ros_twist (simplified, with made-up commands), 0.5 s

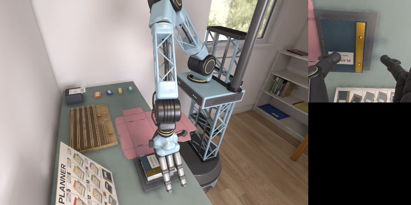R 510 452 104, -1 0 -100, -2 100 0, 91, tips 0 -55 178, 30 123 159, 0 59 180, -30 122 159. Base. Camera 728 865 717, -31 -78 -55, -94 35 3

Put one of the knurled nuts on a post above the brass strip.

twist: {linear: {x: 0.000, y: 0.000, z: 0.001}, angular: {x: 0.00, y: 0.00, z: 0.00}}
gripper: {position: 0.152}
thumb: {thumb_x: 0.000, thumb_y: -0.020, thumb_z: -0.006}
index: {index_x: 0.000, index_y: 0.000, index_z: 0.000}
middle: {middle_x: 0.000, middle_y: 0.016, middle_z: -0.004}
ring: {ring_x: 0.000, ring_y: 0.000, ring_z: 0.000}
cmd_vel: {linear: {x: 0.000, y: 0.000}, angular: {z: 0.000}}
